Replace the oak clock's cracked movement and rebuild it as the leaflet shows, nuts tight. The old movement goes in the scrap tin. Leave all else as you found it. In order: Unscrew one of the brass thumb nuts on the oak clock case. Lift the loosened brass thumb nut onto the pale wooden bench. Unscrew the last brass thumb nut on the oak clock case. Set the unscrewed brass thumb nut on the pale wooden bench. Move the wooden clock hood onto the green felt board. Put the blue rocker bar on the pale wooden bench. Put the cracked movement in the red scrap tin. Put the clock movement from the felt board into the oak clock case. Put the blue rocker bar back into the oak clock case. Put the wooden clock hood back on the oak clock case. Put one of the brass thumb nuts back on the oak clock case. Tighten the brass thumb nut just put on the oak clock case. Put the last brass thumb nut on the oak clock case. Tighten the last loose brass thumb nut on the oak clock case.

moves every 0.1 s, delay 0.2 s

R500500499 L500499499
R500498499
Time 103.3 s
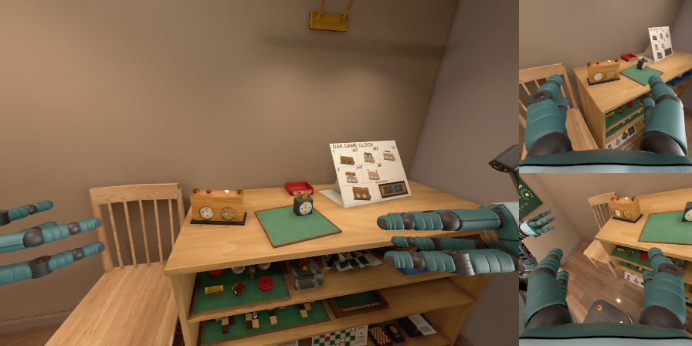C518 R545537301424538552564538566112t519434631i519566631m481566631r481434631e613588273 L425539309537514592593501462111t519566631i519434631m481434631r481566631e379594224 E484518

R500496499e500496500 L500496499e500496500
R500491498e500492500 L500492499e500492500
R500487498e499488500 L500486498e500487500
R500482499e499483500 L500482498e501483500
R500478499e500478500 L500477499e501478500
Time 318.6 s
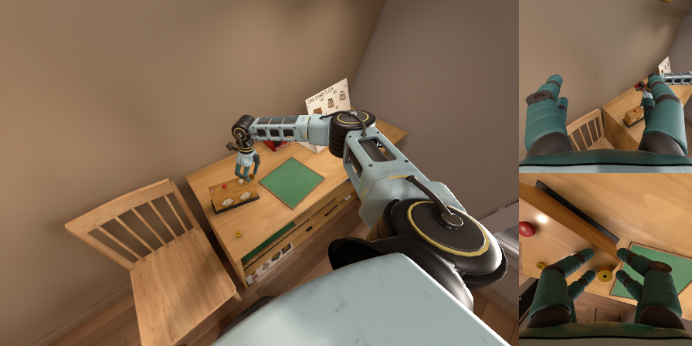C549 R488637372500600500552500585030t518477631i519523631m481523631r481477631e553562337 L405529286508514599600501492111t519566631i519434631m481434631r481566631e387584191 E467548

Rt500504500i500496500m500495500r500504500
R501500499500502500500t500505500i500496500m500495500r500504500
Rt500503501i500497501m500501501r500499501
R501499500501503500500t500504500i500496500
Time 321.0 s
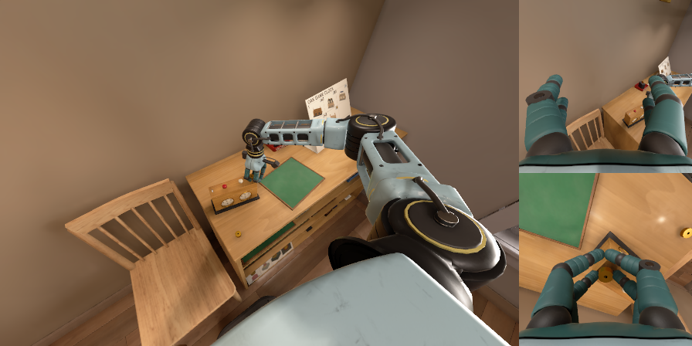C548 R496637367500600501447501415001t518491629i519507628m481517631r481482631e563562335 L405529286508514599600501492111t519566631i519434631m481434631r481566631e387584191 E467548

R491500496500565500500i500493497
R494500498500546500500t500503499
R497499499500524500500t500501500m500486495
Rt500498501i500502501m500490497r500508497
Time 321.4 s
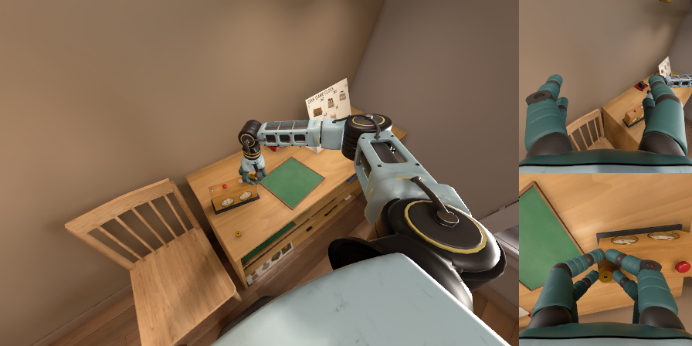C549 R493637365500600500402500480000t518492628i519507627m481517631r481483631e561563335 L405528286508514599600501492111t519566631i519434631m481434631r481566631e387583191 E467548

R501499499500502501500t500496502i500506503m500494499r500504499
Rt500497501i500504502m500492498r500506498
Rt500502499i500498499m500487495r500511496
Rt500504498i500494497m500485494r500513495
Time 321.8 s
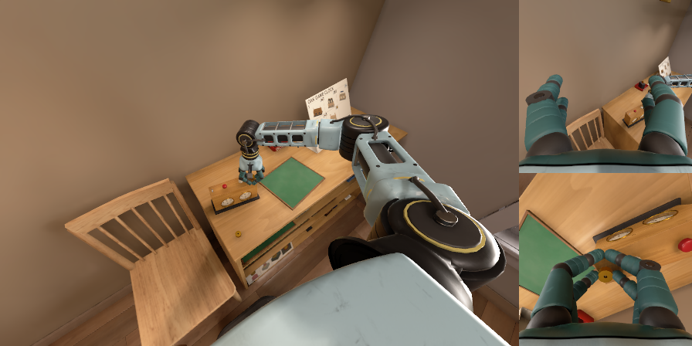C549 R492637365500600500400500501001t518491629i519507628m481518631r481482631e560564335 L405528286508514599600501492111t519566631i519434631m481434631r481566631e387584191 E467548

Rr500513496
hold
Rt500501500m500486495
R501499499500499500500t500499500i500500501m500488495r500511496
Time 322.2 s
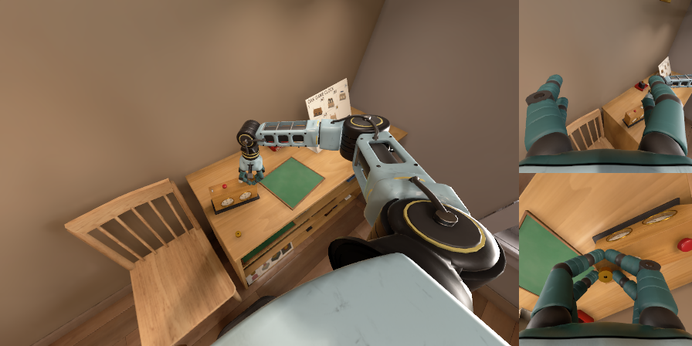C549 R492637365500600500400500501000t518492628i519506627m481517631r481482630e560564335 L405528286508514599600501492111t519566631i519434631m481434631r481566631e387584191 E467548

R502498500500497500500t500493502i500507502m500496498r500504498
R504498500500483500500t500487503i500515504m500504500r500497500
R507498501500461500500t500486502i500516503m500506500r500495500
R510499502500443500500t500491501m500505500r500494500
R510499504500434500500
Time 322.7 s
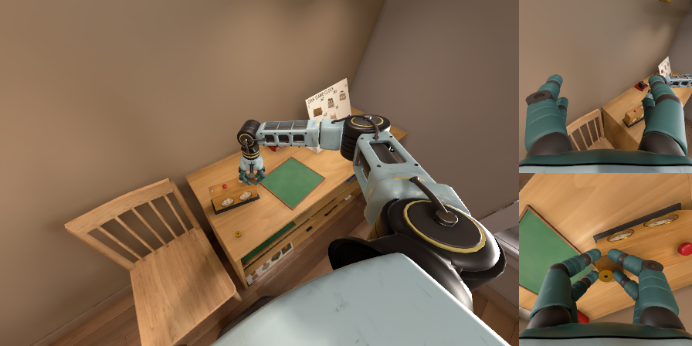C549 R493636365500600500401500490014t518484630i519514630m481519631r481481631e561563335 L405528286508514599600501492111t519566631i519434631m481434631r481566631e387584191 E467548

R509500506500431500500r500498500e502496500
R508500508501430500500e500495501
R506499509501430500500
R504499510501430500500
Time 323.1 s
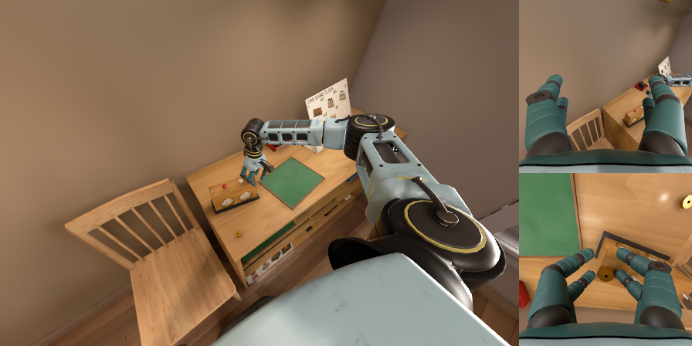C549 R496636366500600499436499423029t518477631i519522631m481523631r481477631e562563335 L405528286508514599600501492111t519566631i519434631m481434631r481566631e386584191 E467548

R501499510500431500500
R499500510500431500500
R496499509501430500500
R494499508501430500500
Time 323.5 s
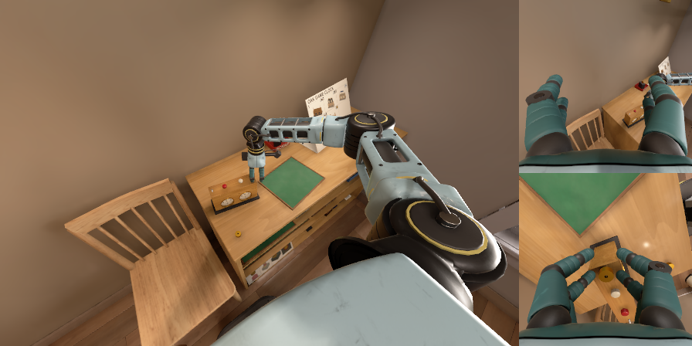C549 R497636370500600499514499401029t518477631i519523631m481524631r481477631e562562335 L405528286508514599600501492111t519566631i519434631m481434631r481566631e386583191 E467548

R493499507501430500500
R492499505501431500500
R491499503501431500500e489497502
R490499501501430500500
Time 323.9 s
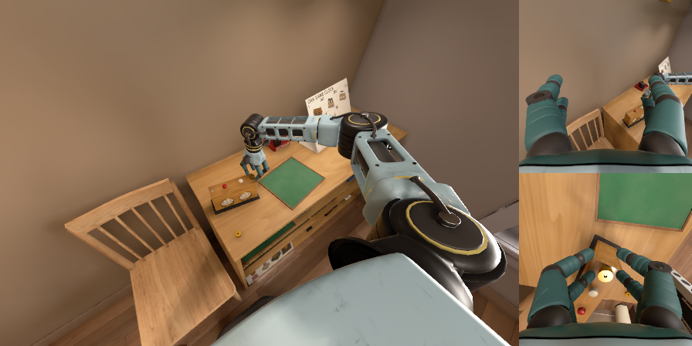C549 R495636373500600500583499444029t518477631i519523631m481524631r481477631e559562336 L405528286508514599600501492111t519566631i519434631m481434631r481566631e386583191 E467548

R489499499500430500500
R490500497500431500500
R492500496500445500500
R496500497500467501500
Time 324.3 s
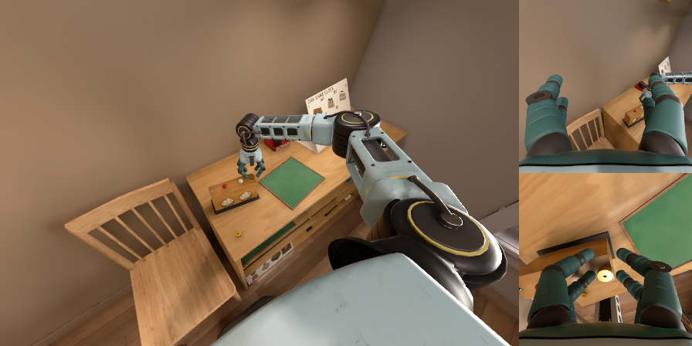C549 R491636374501600500597499524029t518477631i519523631m481524631r481477631e555562336 L405528286508514599600501492111t519566631i519434631m481434631r481566631e387584191 E467548

R499499498
hold
hold
Rm500499500
